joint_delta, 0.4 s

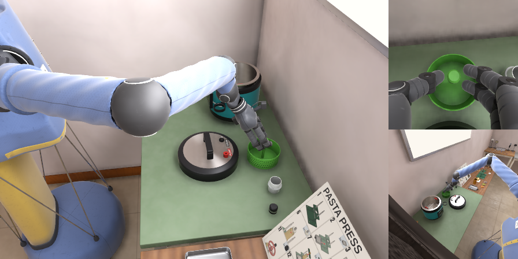R joints 112 51 -123 105 -61 -24 -109, 890 -419 104, 53 -19 -83, -35 -94 -1, 31, tips 0 -27 175, 15 26 178, -15 27 177. Torso joints 577. Base. Camera 393 -1173 916, 21 72 -66, 95 -31 -3

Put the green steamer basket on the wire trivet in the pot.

R498501500499503498498506t500498501i500501500m500502500 B500500500
